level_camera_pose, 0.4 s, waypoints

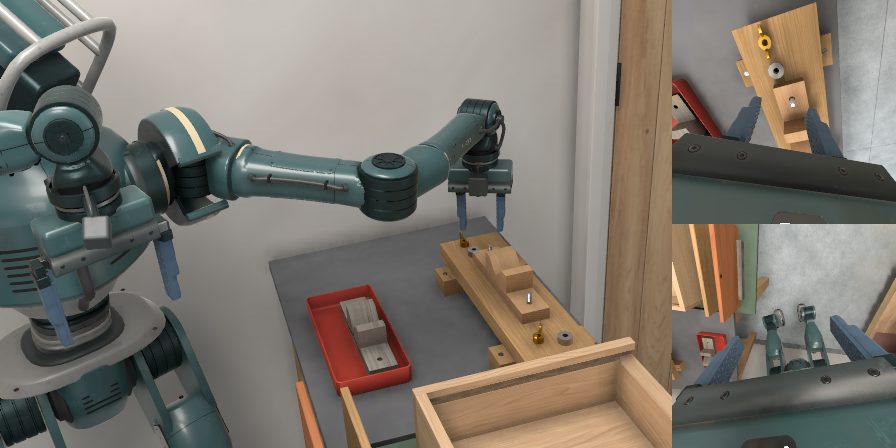R -280 455 709, 0 100 0, -82 0 -57, 110. L 190 731 1316, 0 100 0, 96 0 -26, 56. Base. Camera 882, -5 47 88, 99 11 0
R430614427500600500418500443110 L548683579500600500596500474056 B500500500

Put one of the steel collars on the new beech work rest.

L545690587500600500597500523037
